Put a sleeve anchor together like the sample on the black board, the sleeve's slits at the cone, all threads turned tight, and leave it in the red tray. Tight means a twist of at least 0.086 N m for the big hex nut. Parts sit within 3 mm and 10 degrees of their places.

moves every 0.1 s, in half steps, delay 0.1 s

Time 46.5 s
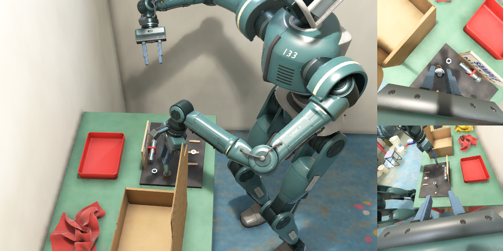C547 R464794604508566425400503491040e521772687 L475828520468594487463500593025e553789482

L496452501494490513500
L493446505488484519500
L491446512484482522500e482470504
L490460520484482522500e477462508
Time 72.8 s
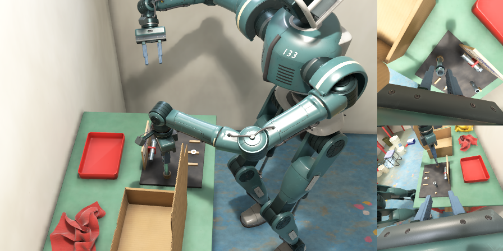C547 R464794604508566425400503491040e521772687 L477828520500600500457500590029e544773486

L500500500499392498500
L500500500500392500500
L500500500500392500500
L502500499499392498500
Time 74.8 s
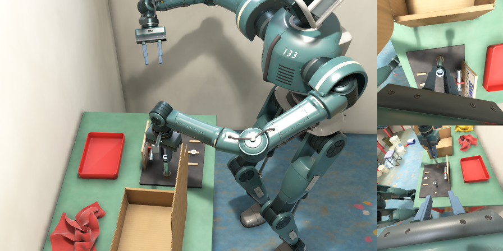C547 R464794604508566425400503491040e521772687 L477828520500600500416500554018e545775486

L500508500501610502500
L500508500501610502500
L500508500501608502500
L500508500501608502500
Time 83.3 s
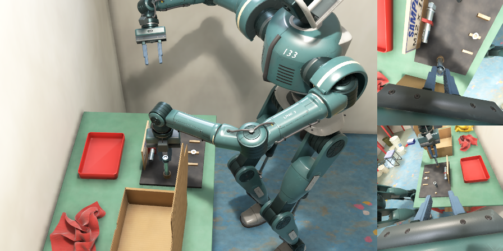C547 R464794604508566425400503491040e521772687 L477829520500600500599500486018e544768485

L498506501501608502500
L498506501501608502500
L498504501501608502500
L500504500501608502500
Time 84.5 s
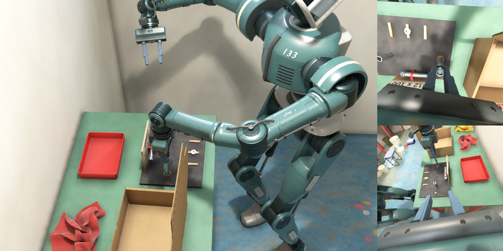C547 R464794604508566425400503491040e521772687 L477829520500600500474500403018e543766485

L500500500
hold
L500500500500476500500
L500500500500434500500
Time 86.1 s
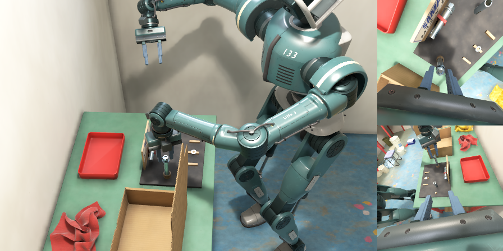C547 R464794604508566425400503491040e521772687 L477829520500600500592500538029e544769485

L500502500500390500500
L500500500499390498500e503512503
L500500500499392498500
L500500500499392498500
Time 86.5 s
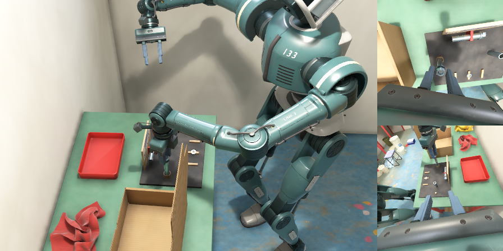C547 R464794604508566425400503491040e521772687 L477829520500600500536500593029e544771485

L500500500499392498500
L500500500499392498500
L500500500499392498500
L500500500500392500500
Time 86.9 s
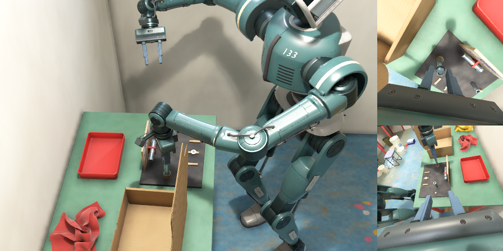C547 R464794604508566425400503491040e521772687 L477829520500600500458500591029e544773486

L501502502500392500500
L500502500499392498500e503518508
L500500500499392498500
L500500500499392498500
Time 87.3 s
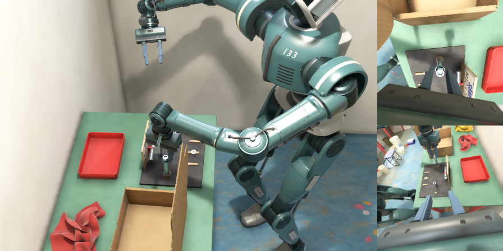C547 R464794604508566425400503491040e521772687 L477829520500600500405500532029e545775486

L500500500499416498500
L502500499500458500500
hold
hold
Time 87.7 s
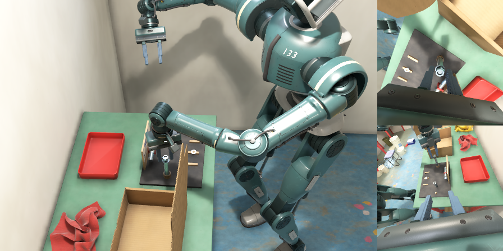C547 R464794604508566425400503491040e521772687 L477829520500600500403500475029e545777487

hold
L498500501500500500471
hold
L500500500
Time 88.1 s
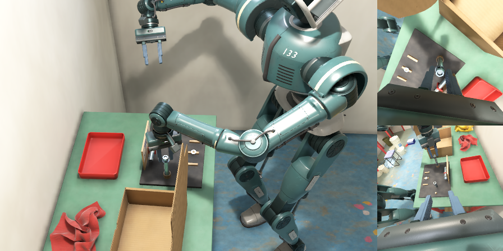C547 R464794604508566425400503491040e521772687 L477829520499600500403499474023e545778487

hold
hold
hold
R502502493498500501500 L500500500500524500500
R505506483 L500502500500568500500
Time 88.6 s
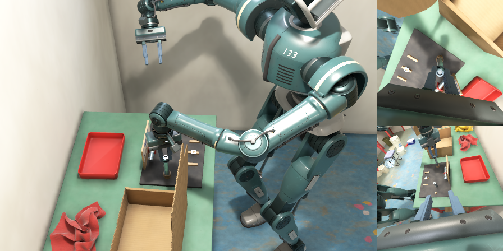C547 R464794604508566425400503491040e521772687 L477829520499600500403499474018e545778487

R506514464494504500500 L500504500500598500500
R511522441490506501500 L501504502500606500500
R515532421488508502500 L500506500500608500500
R517536409485510501500 L500506500501608502500
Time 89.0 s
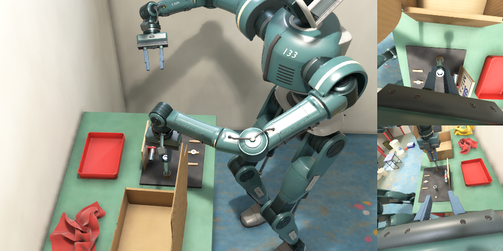C547 R466797596506563422400502493040e520776685 L477829520500600499406500535018e545775487

R520540404485510501500 L500506500503608501500
R519540402485510501500 L500508500500610500500
R517542403484510503500 L501508502501610502500
R516544406484512503500 L500508500501608502500
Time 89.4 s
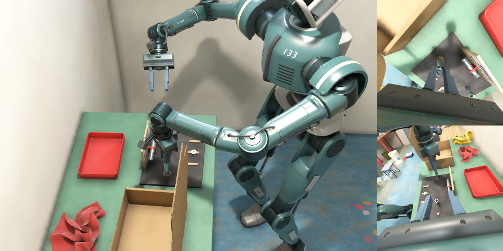C547 R470805576500554416400501500040e519788678 L477829520500600500461500592018e544773486

R514546406484512501500 L500508500501608502500
R514548406484510501500 L500508500501608502500
R513552409485510501500 L500508500501608502500
R511554409485510501500 L500506500500608500500
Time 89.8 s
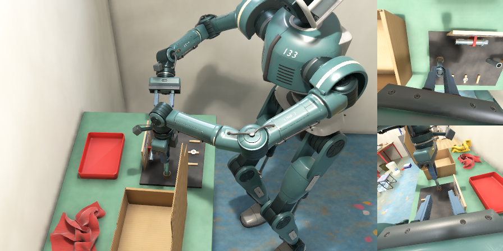C547 R474815556493544410400500508040e519802667 L477829520500600500540501592018e544771485

R510558412488510502500 L500506500500610500500
R508562414490508501500 L500506500501610502500
R507564423 L500506500501608502500
R505566435498502501500 L500506500501608502500
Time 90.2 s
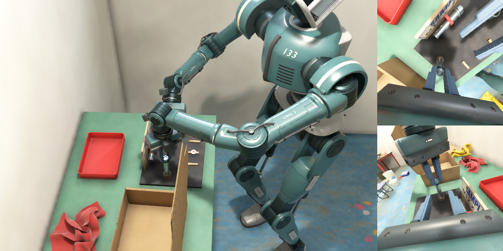C547 R476827537487535407401500514040e522815652 L477829520500600499594500535018e544769485

R503556453 L498506501501608502500
R500538470 L497506499501608502500
R497520486 L498506501501608502500
R499512496 L500506500501610502500
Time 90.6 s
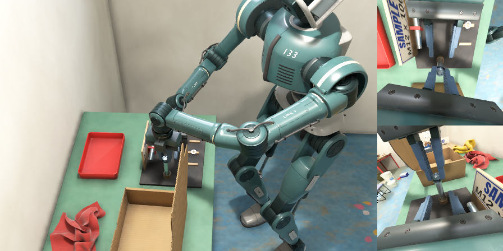C547 R477838525486534407401500515040e524819641 L477829520500600500590500457018e543768485

L500506500501610502500
R500502500 L498504501501608502500
L498502501501608502500
L498502501501608502500
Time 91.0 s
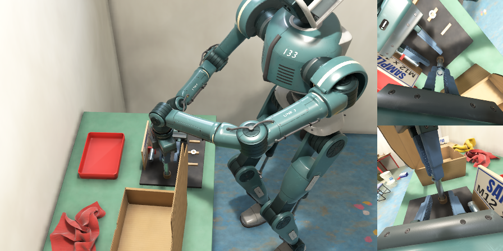C547 R477840525486534407401500515040e524820640 L477829520500600499531499405018e543766485

L498502501501584502500
L498502501501542502500
hold
hold
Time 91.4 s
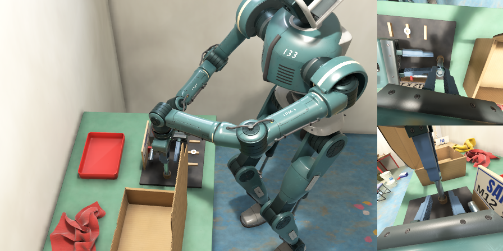C547 R477840525486534407401500515040e524820640 L477829520500600499473499404018e543766485

L498500501503500501511
hold
hold
hold
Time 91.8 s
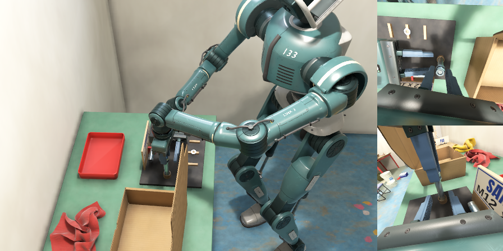C547 R477840525486534407401500515040e524820640 L477829520500600500473500404029e543766485

L500500500500492500500
L500500500499454498500
L500498500499414498500
L500498500499396498500
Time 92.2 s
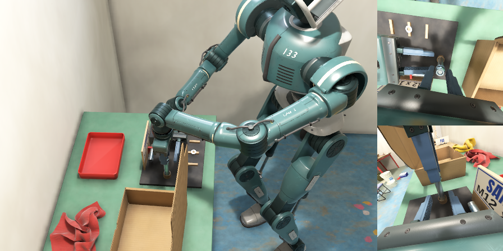C547 R477840525486534407401500515040e524820640 L477829520500600500486500401029e543766485

L500500500499394498500e501510502
L500500500499392498500
L500500500499392498500
L502500499500392500500
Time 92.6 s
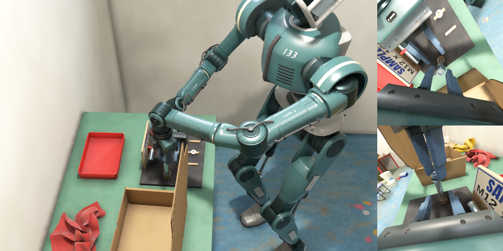C547 R477840525486534407401500515040e524820640 L477829520500600500560500420029e543767485

L502502499500390500500
L499500498499390498500
L498500501499392498500
L500500500499392498500
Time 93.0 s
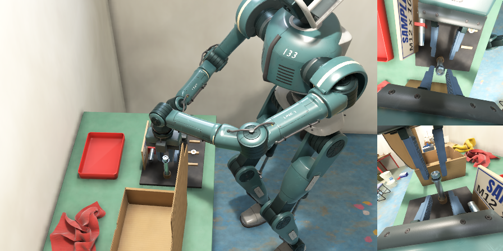C547 R477840525486534407401500515040e524820640 L477829520500600500599500489029e544768485

L502500499499392498500
L500500500500392500500e503514501
L500500500500392500500
L500502500499392498500
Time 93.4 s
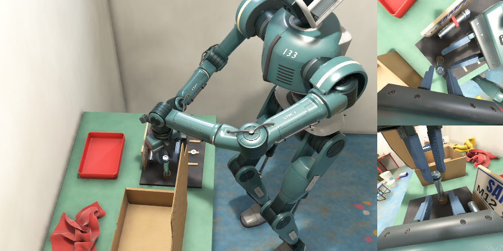C547 R477840525486534407401500515040e524820640 L477829520500600500577500564029e544770485

L500500500499392498500
L501500502500392500500
L500500500500392500500
L499502498499392498500
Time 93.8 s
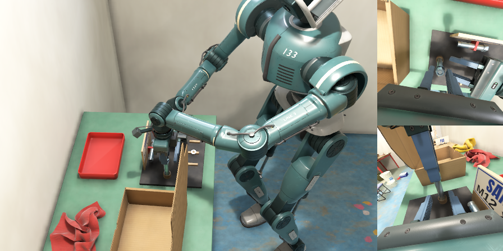C547 R477840525486534407401500515040e524820640 L477829520500600500508500600029e544772485

L500502500501392497500
L500500500499392498500
L502500499499392498500
L501500502499392498500
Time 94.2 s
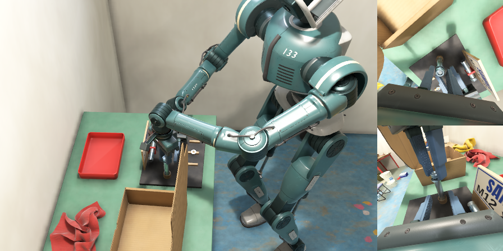C547 R477840525486534407401500515040e524820640 L477829520500600500434500575029e544773486

L500500500499392498500
L500500500499390498500e504518505
L500500500500398500500
L500500500500436500500
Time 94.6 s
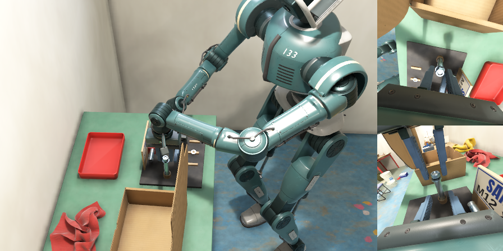C547 R477840525486534407401500515040e524820640 L477829520500600500400500503029e545776487

hold
hold
hold
L500502500500500500471
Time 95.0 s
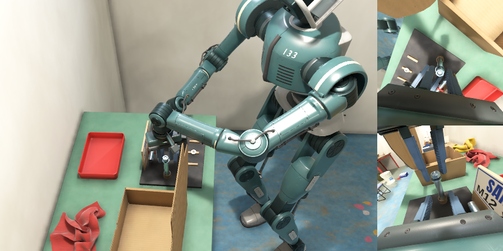C547 R477840525486534407401500515040e524820640 L477829520500600500403500475029e545777487

hold
L500500500
hold
hold
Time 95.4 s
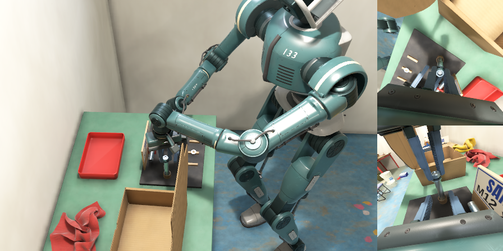C547 R477840525486534407401500515040e524820640 L477829520500600500403500475018e545777487

hold
L500500500500524500500
L500500500500566500500
L500502500501598502500
L500504500501606502500
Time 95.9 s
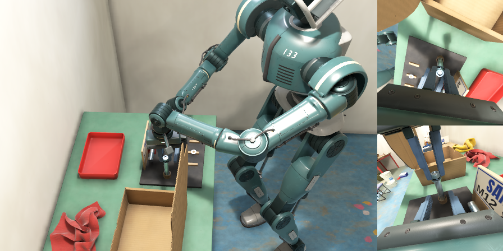C547 R477840525486534407401500515040e524820640 L477829520500600500400500507018e545776487

L501504502501608502500
L501506502501608502500
L500506500501608502500
L500506500501608502500
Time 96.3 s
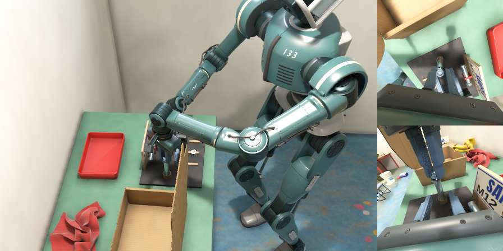C547 R477840525486534407401500515040e524820640 L477829520500600500436500577018e545774486

L500506500501608502500
L500506500501608502500
L498506501501608502500
L498506501501610502500
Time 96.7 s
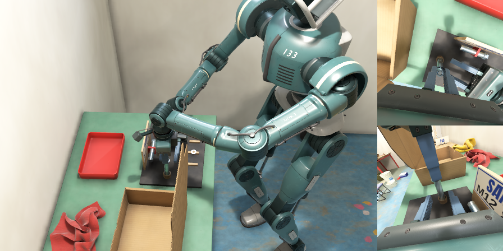C547 R477840525486534407401500515040e524820640 L477829520500600500511500599018e544772485

L500506500501610502500
L500506500501608502500
L500506500501608502500
L500506500501608502500
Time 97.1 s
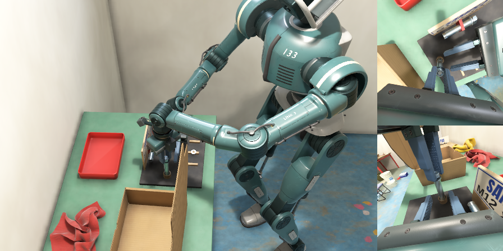C547 R477840525486534407401500515040e524820640 L477830520500600500579500561018e544770485

L500506500501608502500
L500506500501608502500
L500506500501608502500
L498506501501608502500
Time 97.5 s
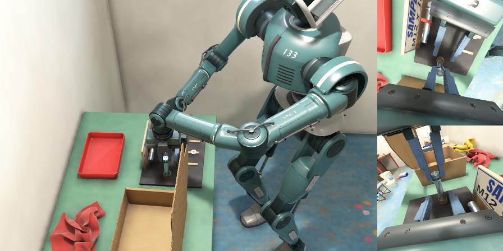C547 R477840525486534407401500515040e524820640 L477830520500600500599500485018e544769485

L498506501501608502500
L498506501501608502500
L500504500501608502500
L498504501501610502500
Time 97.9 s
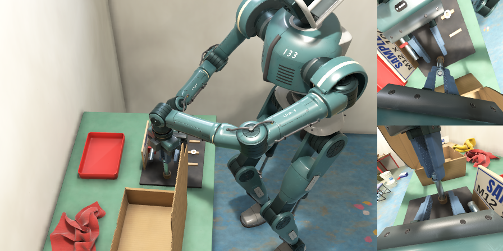C547 R477840525486534407401500515040e524820640 L477830520500600500558500419018e543767485

L498502501501610502500
L498500501501608502500
L498500501501584502500
L498500501501542502500
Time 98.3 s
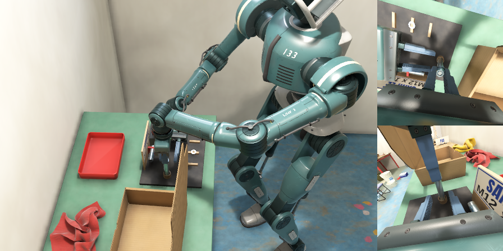C547 R477840525486534407401500515040e524820640 L477830520501600499483499401018e543766485

hold
hold
L498500501503500501511
hold
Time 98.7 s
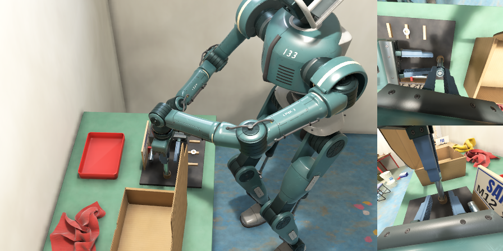C547 R477840525486534407401500515040e524820640 L477830520500600499473499404018e543766485

hold
hold
L502500499500492500500
L502500499500456500500
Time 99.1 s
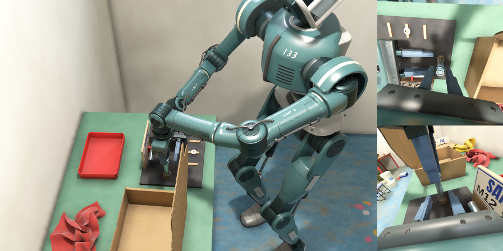C547 R477840525486534407401500515040e524820640 L477830520500600500473500404029e543766485

L500498500499416498500
L500498500499398498500
L500498500499396498500
L500500500499394498500
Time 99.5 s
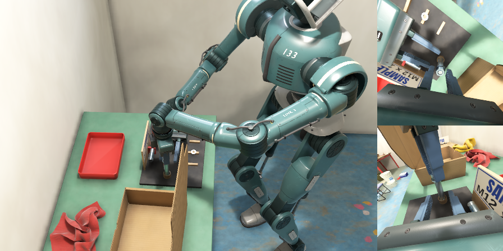C547 R477840525486534407401500515040e524820640 L477829520500600500533500406029e543766485

L500500500499394498500e504512501
L500500500499394498500
L500502500500394500500
L500500500500394500500
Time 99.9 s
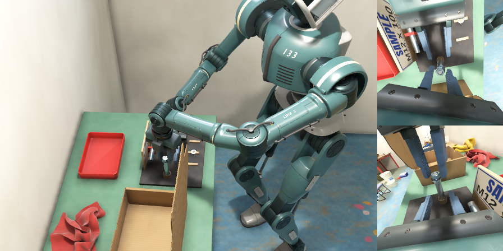C547 R477840525486534407401500515040e524820640 L477829520500600500590500457029e543768485

L500500500499394498500
L500500500501394497500
L500502500500396500500
L501500497500396500500
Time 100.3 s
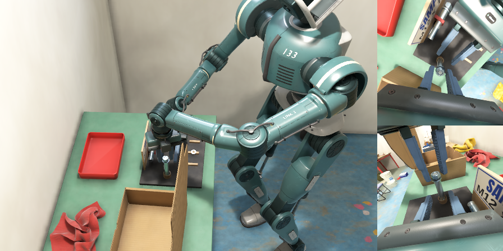C547 R477840525486534407401500515040e524820640 L477829520500600500594500533029e544769485

L500500500499394498500
L500500500499394498500
L501500502499402498500
L500500500500438500500
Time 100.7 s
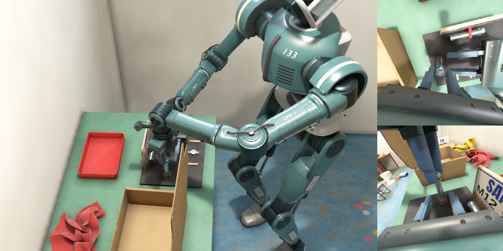C547 R477840525486534407401500515040e524820640 L477829520500600500544500590029e544770485

L500500500500478500500
L500500500500496500500
hold
hold
L500500500500502500471
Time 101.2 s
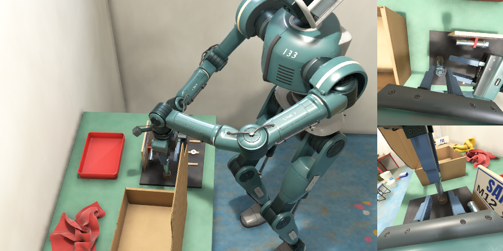C547 R477840525486534407401500515040e524820640 L477829520500600500526500596029e544771485

hold
L500500500500500500500
hold
R499500498 L500500500500508500500
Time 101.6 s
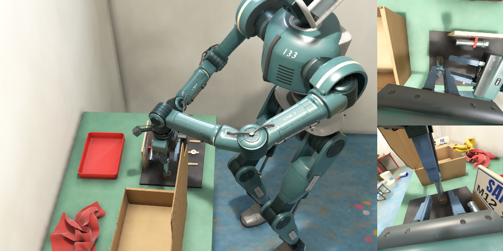C547 R477840525486534407401500515040e524820640 L477829520500600500527500596019e544771485

R497502492 L500502500500546500500
R497504484 L500502500501586502500
R496504476 L500504500501606502500
R493504473 L500504500501610502500
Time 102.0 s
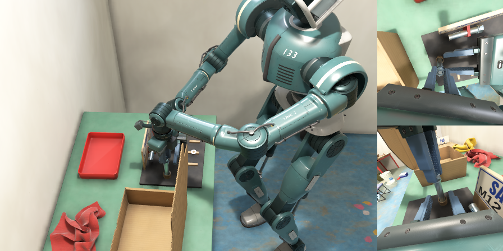C547 R476840523486534407401500515040e523820639 L477829520500600500565500576018e544770485

R493504475 L498504501501610502500
R495506480 L498504501501602502500
L500502500501566502500
R499502498 L500502500
